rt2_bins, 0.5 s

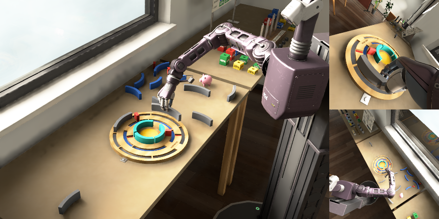R 417 -347 874, -1 3 -100, 76 65 1, 10, tips 12 27 105, 20 48 106, 5 49 105, -9 33 54, -17 30 49. Base. Camera 798 1035 1847, -21 -80 -56, -97 23 3

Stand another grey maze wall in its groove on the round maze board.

0 129 128 106 128 128 128 255 128 128 128 128 128 128 128 128 128 128 128 128 128 128 128 128 128 128
